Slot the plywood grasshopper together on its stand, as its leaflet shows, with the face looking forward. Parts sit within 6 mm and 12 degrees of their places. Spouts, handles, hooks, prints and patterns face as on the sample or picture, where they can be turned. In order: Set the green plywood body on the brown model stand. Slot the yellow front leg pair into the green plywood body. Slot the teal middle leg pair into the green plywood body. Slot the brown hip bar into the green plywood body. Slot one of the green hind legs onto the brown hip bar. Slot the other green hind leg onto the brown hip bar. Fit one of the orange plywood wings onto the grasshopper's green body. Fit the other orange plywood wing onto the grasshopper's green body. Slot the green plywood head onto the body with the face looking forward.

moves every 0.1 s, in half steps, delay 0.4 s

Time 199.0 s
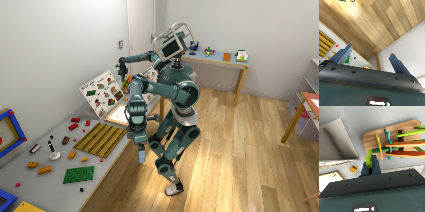C533 R412706674499600499539501592005e486635666 L481645383500600500527500404110e475604457

R502512499
R499512498
R499512498
R499508498
R500506500
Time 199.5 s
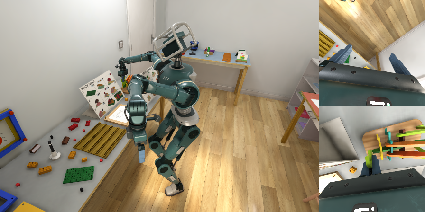C533 R413708673500600500539500592005e486636666 L481645383500600500527500404110e475604457

R501506502
hold
hold
hold
R501504502503500498500
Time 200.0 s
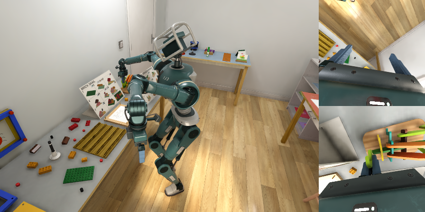C533 R412709673500600499539501592005e485636666 L481645383500600500527500404110e475604457

R500506500505500496500
R500510500505498496500
R500514500505498496500
R500518500
R501522502502500496500
R501522502
R501518502
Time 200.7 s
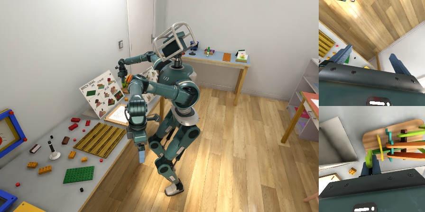C533 R412710673501600501538498592005e484636666 L481645383500600500527500404110e475604457

R501514502
hold
hold
hold
R500510500502500499500
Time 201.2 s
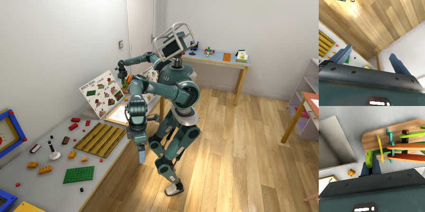C533 R412713673502600503538496592005e483637665 L481645383500600500527500404110e475604457

R500510497
R500512497504500499500
R501514494506500498500
R501516494
R499518496
R500514497
